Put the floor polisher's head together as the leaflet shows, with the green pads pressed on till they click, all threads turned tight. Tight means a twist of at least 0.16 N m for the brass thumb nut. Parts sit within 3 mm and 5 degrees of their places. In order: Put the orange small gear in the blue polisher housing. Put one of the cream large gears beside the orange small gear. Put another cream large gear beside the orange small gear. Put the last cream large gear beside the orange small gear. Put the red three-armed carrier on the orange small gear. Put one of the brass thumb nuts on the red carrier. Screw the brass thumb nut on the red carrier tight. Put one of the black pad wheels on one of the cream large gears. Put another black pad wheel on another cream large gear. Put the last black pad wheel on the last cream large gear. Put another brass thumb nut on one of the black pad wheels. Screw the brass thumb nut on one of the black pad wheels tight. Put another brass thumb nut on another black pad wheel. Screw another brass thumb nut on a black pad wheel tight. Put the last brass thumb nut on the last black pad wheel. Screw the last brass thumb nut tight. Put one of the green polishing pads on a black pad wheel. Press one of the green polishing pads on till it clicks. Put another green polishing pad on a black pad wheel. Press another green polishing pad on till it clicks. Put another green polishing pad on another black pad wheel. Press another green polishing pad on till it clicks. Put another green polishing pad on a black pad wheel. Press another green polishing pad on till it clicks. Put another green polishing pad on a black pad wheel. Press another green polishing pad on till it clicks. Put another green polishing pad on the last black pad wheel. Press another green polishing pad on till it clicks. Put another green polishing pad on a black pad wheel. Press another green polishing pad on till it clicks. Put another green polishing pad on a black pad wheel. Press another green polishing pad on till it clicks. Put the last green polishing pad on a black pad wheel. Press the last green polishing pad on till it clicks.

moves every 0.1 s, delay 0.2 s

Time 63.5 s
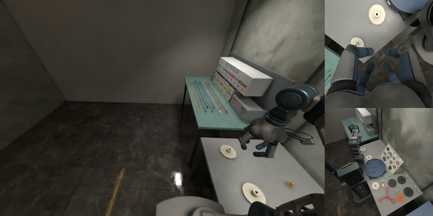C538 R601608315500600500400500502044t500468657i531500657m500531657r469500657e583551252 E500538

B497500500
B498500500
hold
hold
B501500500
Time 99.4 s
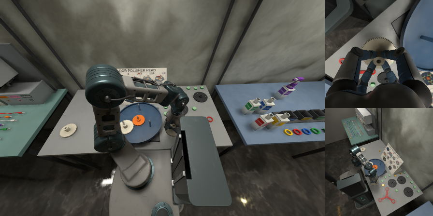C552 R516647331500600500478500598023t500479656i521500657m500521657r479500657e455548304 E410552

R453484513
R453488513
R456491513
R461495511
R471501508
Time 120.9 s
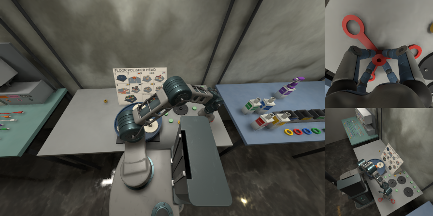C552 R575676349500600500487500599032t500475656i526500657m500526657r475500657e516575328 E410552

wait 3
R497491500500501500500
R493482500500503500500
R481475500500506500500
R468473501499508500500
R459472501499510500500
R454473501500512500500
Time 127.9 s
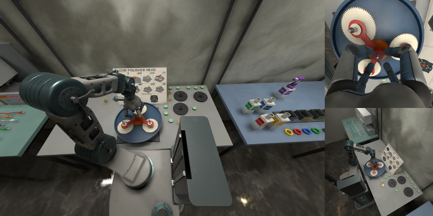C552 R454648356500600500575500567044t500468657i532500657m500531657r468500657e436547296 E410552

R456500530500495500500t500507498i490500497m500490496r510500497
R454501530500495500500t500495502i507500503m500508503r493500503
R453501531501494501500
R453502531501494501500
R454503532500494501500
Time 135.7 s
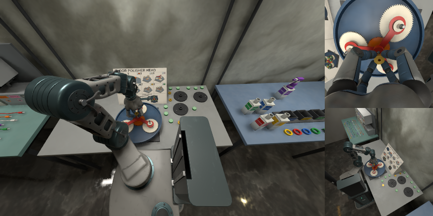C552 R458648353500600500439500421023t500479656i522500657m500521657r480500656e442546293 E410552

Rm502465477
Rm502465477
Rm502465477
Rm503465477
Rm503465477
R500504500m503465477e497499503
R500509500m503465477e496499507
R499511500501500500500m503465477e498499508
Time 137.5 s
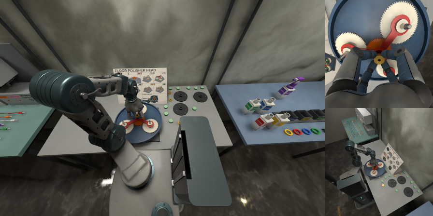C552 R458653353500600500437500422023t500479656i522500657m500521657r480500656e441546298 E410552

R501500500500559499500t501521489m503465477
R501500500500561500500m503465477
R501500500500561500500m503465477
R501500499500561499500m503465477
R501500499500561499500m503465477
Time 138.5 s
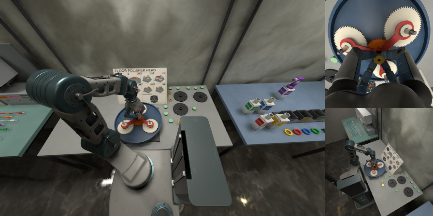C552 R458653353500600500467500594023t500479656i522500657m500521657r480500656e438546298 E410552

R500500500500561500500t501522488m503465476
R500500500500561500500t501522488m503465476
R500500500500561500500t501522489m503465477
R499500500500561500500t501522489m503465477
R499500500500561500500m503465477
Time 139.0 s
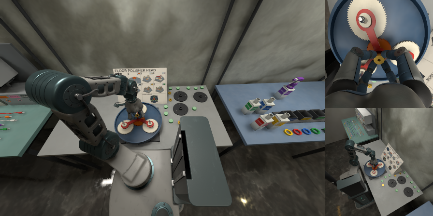C552 R458654353500600500571500571023t500479657i522500657m500521657r480500657e438546298 E410552

R499500500500561500500t501522488m503465476
R499500500500561500500t501522488m503465477
R500501501500561500500t501522488m503465477
R500501501500560500500t501522488m503465476
R500500501500561500500t501517492i472500483m503473484r525500486
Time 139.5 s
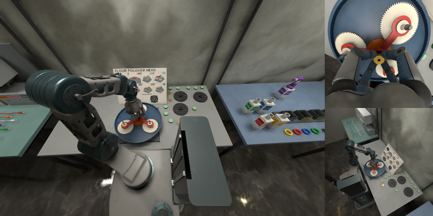C552 R458654353500600500594500467023t500479657i521500656m500521657r480500657e438546298 E410552

R500501501500561500500t500506498i490500496m501490496r509500496
R500501501500553500500t500499500i501500500m500501500r499500500
R500501500500511500500t500497500i503500500m500503500r497500500
R500501500501466500500t500495500i505500500m500504500r495500500
R500501500501443500500t500493500i507500500m500507500r493500500
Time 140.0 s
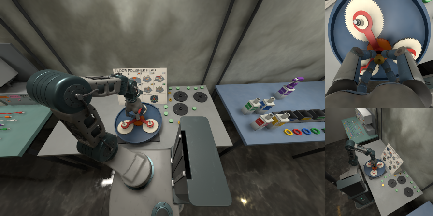C552 R458654353499600500540500408027t500477657i524500657m500524657r477500657e438547298 E410552

R500500500500439500500t500494500i505500500r494500500
R500500500500439500500m500504500
R501500500500439500500
R501500500500439500500
R500500500500439500500
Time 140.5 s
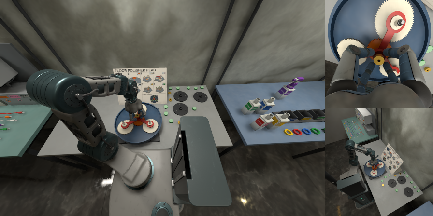C552 R458654353500600500600500492041t500470657i530500657m500530657r470500657e438546298 E410552

R500500500500439500500
R500500500500439500500
R500500500500440500500
R500500500500440500500
R500499500500439500500
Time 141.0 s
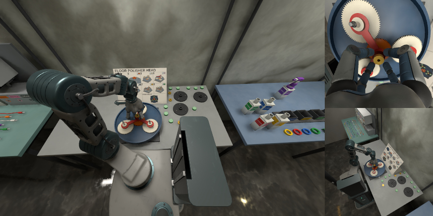C552 R458654353500600500551500586041t500470657i530500657m500530657r470500657e438546298 E410552

R500499500500439500500
R500500500500439500500
R500500500500439500500
R500500500500439500500
R500500500500439500500
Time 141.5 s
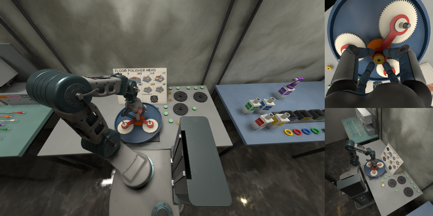C552 R458654353500600500444500583041t500470657i530500657m500530657r470500657e439546298 E410552

R500500499500439500500
R500500499500440500500
R500500500500440500500
R500500500500439500500t500504500i496500500m500495500r504500500
R500500500500439500500e498501500
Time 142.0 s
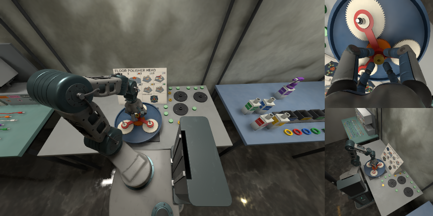C552 R458654353500600500401500486041t500470657i530500657m500530657r470500657e440546298 E410552

R500500500500443500500t500504500m500495500r504500500
R499500499500464500500t500504500i496500500m500495500r504500500
Rt500504500i496500500m500495500r504500500
R501500500500498500500t500504500m500495500r504500500
R500500500t500504500i496500500m500500499r504500500
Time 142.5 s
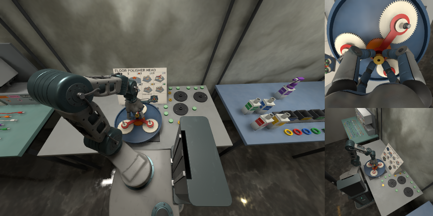C552 R458654353500600500439500421028t500476657i524500657m500523658r476500657e439546298 E410552

Rt500499500i496500500m500501499r499500500
R500500500500505500500t500505498i493500497m500490496r508500497
R500500500500525500500t500514493i480500489m500475488r522500489
R500500500500547499500t500518491i475500486m500472485r527500485
R500500501500559499500t500518490i475500485m500472484r527500484
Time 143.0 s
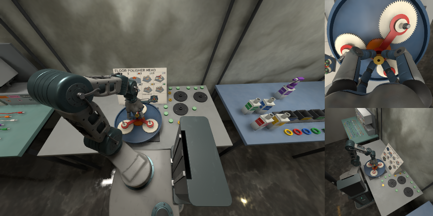C552 R458654353500600500428499431024t500478657i521500657m500521657r478500657e439546298 E410552

R500500500500561500500t500519490i472500483m500469482r530500482
R500499500500561500500t500521488i469500480m500466479r532500479
R500499500500561500500t500522488i467500479m500465478r534500478
R500500500500561500500
R500499500500561500500
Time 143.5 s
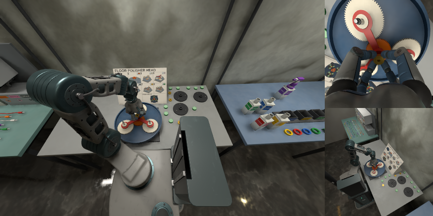C552 R458654353500600500406500533022t500479656i521500656m500521657r479500657e439546298 E410552

R500499500500561500500
R500499500499561500500
R501499500499561500500
R500499500500561500500
R500499500500561500500
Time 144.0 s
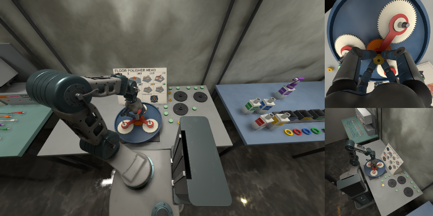C552 R458654353500600500489500599022t500479656i521500656m500521657r479500657e438546298 E410552

R500499500500561500500
R500499500499561500500
R500499500500561500500
R500500500500561500500
R500499500500561500500
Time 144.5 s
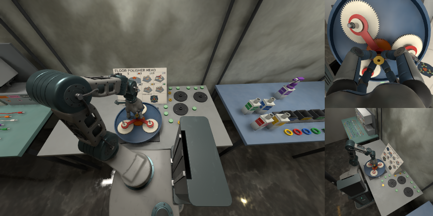C552 R458654353500600500585500553022t500479656i521500656m500520657r479500657e438546298 E410552

R500499500500561500500
R500500500500561500500
R500499500500560500500
R500499500500560500500t500517491i475500485m500473485r526500485
R500500500500561500500t500506498i491500496m500490496r509500496
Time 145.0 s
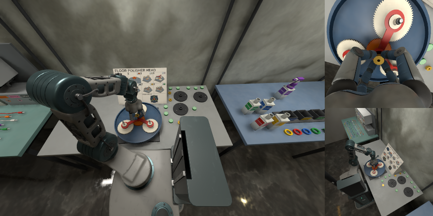C552 R458654353500600500585500447022t500479656i521500656m500521657r479500657e438547298 E410552

R500500500500553500500t500499500i501500500m500501500r499500500
R500499500500512500500t500497500i503500500m500503500r497500500
R500500500501467500500t500495500i505500500m500505500r495500500
R500500500501443500500t500493500i507500500m500507500r494500500
R500500500500439500500m500507500r494500500
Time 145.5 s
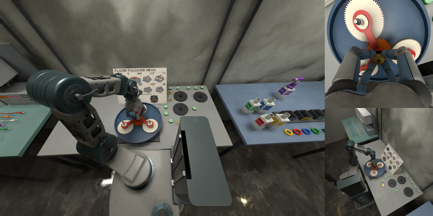C552 R458654353500600500556500417030t500475657i524500657m500524657r475500657e438547298 E410552

R500500500500439500500m500504500r497500500
R500500500500439500500
R500500500500439500500
R500500500500439500500
R500500500500439500500
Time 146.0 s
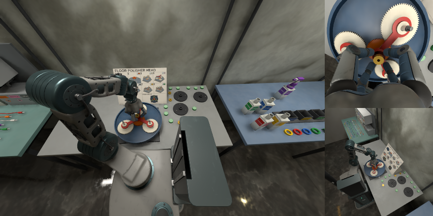C552 R458654353500600500599500514041t500470657i530500657m500530657r470500657e438546298 E410552

R500500500499439500500
R500500500499439500500
R500500500500439500500
R500500500500439500500
R500500500500439500500
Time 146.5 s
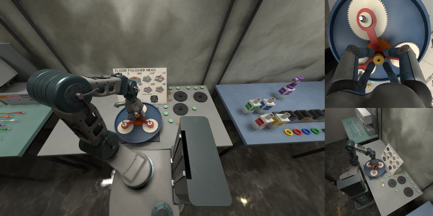C552 R458654353500600500530500595041t500470657i530500657m500530657r470500657e438546298 E410552

R500500500500440500500
R500500500500440500500
R500500499500439500500
R500500500500439500500
R500499500500439500500
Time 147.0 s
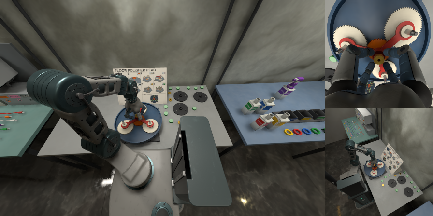C552 R458654353500600500427500568041t500470657i530500657m500530657r470500657e439546298 E410552

R500500500500439500500
R500500500500439500500
R500500500500440500500t500504500i496500500m500495500r504500500
R500500500500440500500
R500500500500443500500m500495500r504500500
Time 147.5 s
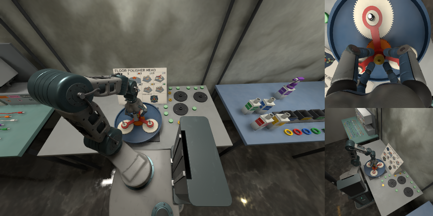C552 R458654353500600500407500464040t500470657i529500657m500529657r471500657e440546298 E410552

R500500500500464500500t500504500i496500500m500495500r504500500
R500500500500486500500i496500500m500495500r504500500
Rt500504500i496500500m500495500r504500500
Rt500504500i496500500m500500499r504500500
R500499500500505500500t500504500i501500500m500500499r499500500
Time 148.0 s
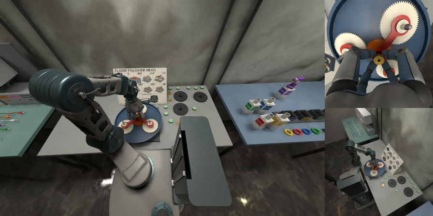C552 R458654353500600500440500420027t500476657i524500657m500523658r477500657e440546298 E410552

R500500500500526500500t500503498i493500497m500490496r508500497
R500500500500548500500t500512493i479500489m500475488r522500488
R500500499500558500500t500520488i467500480m500465479r533500480
R500500500500560500500t500522488i466500478m500464477r534500478
R500499500500561500500t500521488
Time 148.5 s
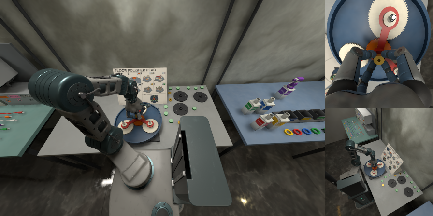C552 R458654353500600500406500467023t500479656i521500656m500521657r479500657e440546298 E410552

R500499500500561499500
R500499500500561499500
R500499500500561500500
R500499500500561500500
R500499500500561500500
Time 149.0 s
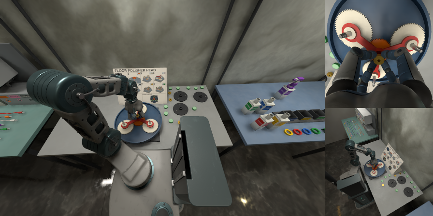C552 R458654353500600500429500570022t500479656i521500656m500521657r480500657e439546298 E410552

R500499500500561500500
R500499500500561500500
R500499500499561500500
R500499500500561500500
R500499500500561500500
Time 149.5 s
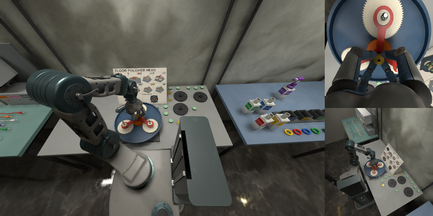C552 R458654353500600500533500595022t500479656i521500656m500521657r480500657e438546299 E410552

R500499500500561500500
R500499500500561500500
R500499500500561500500
R500499500500561500500
R500499500500561500500
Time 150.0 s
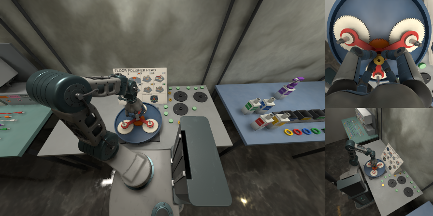C552 R458654353500600500599500512022t500479656i521500656m500521657r480500657e438546298 E410552

R500499500500561500500
R500499500500561500500t500516492i474500485m500473484r526500485
R500499500500561500500t500505498i491500496m500490496r509500496
R500499500501553500500t500499500i501500500m500501500r499500500
R500500500501511500500t500497500i503500500m500503500r497500500
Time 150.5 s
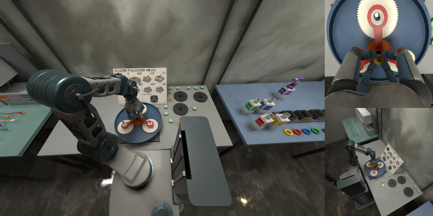C552 R458654353500600499553499415023t500479656i521500657m500521657r479500657e438547299 E410552

R500500500500466500500t500495500i505500500m500505500r495500500
R500500500500444500500t500493501i506500500m500507500r493500500
R500500500500439500500i506500500m500507500r493500500
R500500500500439500500m500504500r496500500
R500500500500439500500
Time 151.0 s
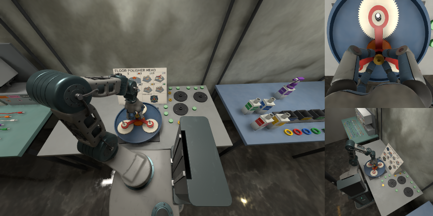C552 R458654353500600500586500449038t500471657i528500657m500529658r472500657e438546298 E410552

R500500500500439500500i500500501
R500500500500439500500
R500500500500439500500
R500500500499439500500
R500500500499439500500
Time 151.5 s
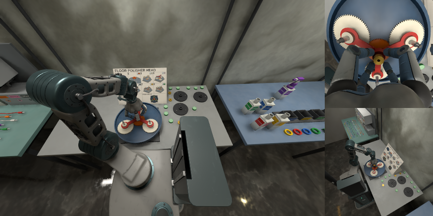C552 R458654353500600500583500556041t500470657i530500658m500530658r470500657e438546298 E410552

R500500500500439500500
R500500500500439500500
R500500500500439500500
R500500500500440500500
R500499500500440500500
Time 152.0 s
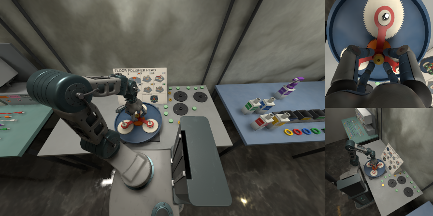C552 R458654353500600500485500599041t500470657i530500658m500530658r470500657e439546299 E410552

R500499500500439500500
R500500500500439500500
R500500500500439500500
R500500500500439500500
R500500500500439500500e498500501
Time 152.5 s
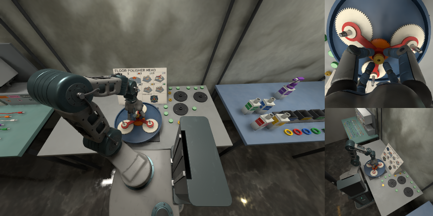C552 R458654353500600500405500530041t500470657i530500658m500530658r470500657e439546298 E410552

R500500499500439500500t500505500i494500500m500495500r504500500
R500500499500439500500
R501500500500444500500t500505500i494500500m500495500r504500500
R500500500500465500500t500505500i494500500m500495500r504500500
R499500500500487500500t500505500i494500500m500495500r504500500
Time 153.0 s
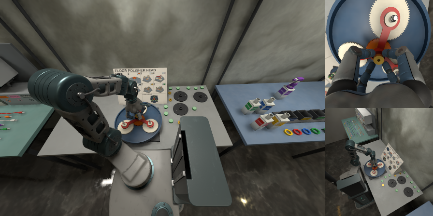C552 R458654353500600500430500429032t500475657i524500658m500526658r473500657e439546299 E410552

R500500500t500505500i497500499m500495500r504500500
R500500500500500500500t500499500i499500499m500498500r504500500
Rt500502499i496500498m500497499r501500500
R500500500500504500500t500511495i482500492m500484492r514500493
R500500500500525500500t500519491i472500485m500474486r524500487
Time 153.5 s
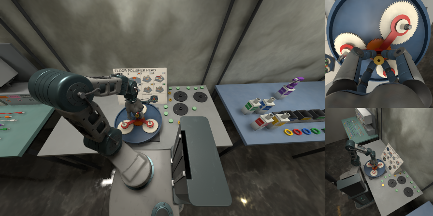C552 R458654353500600500439500421027t500477658i523500658m500523658r477500658e439546299 E410552

R500500500500547500500t500519490i472500484m500473485r525500486
R500500500500558499500t500519490i471500483m500472484r526500485
R500500501500561499500t500521488i468500480m500469481r529500482
R500499501500562500500t500523487i465500477m500466478r532500479
R500499501500561500500t500524486i463500475m500465476r533500478
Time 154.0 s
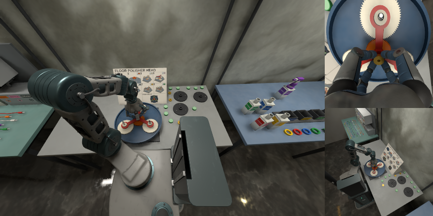C552 R458655353500600500401500488022t500480657i520500658m500521657r479500657e439546299 E410552

R500499501500561500500i463500476
R500499501500561500500m500465477r533500479
R500499501500561500500
R500499501500561499500
R500499500500561499500
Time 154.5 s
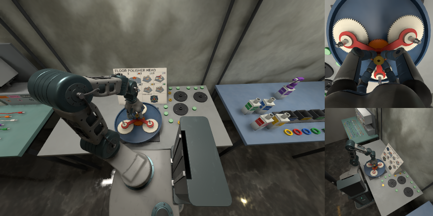C552 R458655353500600500447500585022t500480657i520500658m500521657r479500656e439546299 E410552

R501499500500561500500
R501499500500561500500
R501499500500561500500
R501499500500561500500
R501499500500561500500
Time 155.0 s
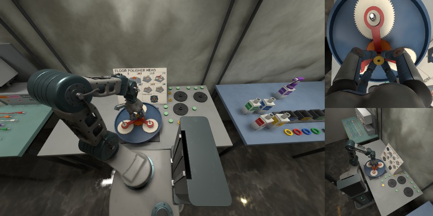C552 R458655353500600500553500585022t500480657i520500658m500521657r479500656e438546299 E410552

R500499500500561500500
R500499500500561500500
R500499500499561500500
R500499500499561500500
R500499499500561500500
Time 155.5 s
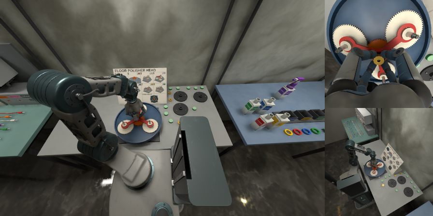C552 R458655353500600500599500489022t500480657i520500658m500521657r479500657e438547299 E410552

R500499499500561500500t500518491i472500484m500473484r526500485
R500500500500561500500t500506498i490500496m500490496r509500496
R500500500500553500500t500499500i501500500m500501500r499500500
R500499500500512500500t500497500i503500500m500503500r497500500
R500500500500468500500t500495499i505500499m500505499r495500499
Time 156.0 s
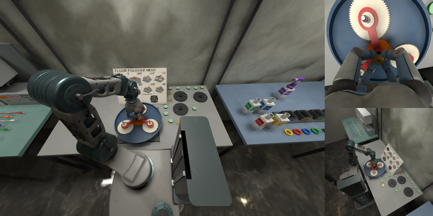C552 R458655353500600500537500407025t500478658i521500658m500522658r477500657e438547299 E410552

R500500500500446500500t500492500i509500499m500508500r492500500
R500500499500441500500m500507500r493500500
R500500499500441500500t500496500i505500500m500504500r497500501
R500500500500441500500i501500500m500501500
R500500501500441500500
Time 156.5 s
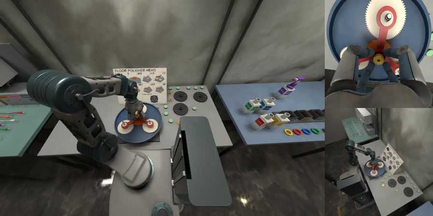C552 R458655353500600500594500466042t500470657i530500657m500531657r469500657e438547298 E410552

R500500500500441500500
R500500500500441500500
R500500500500441500500
R500500500500442500500
R500500500500442500500
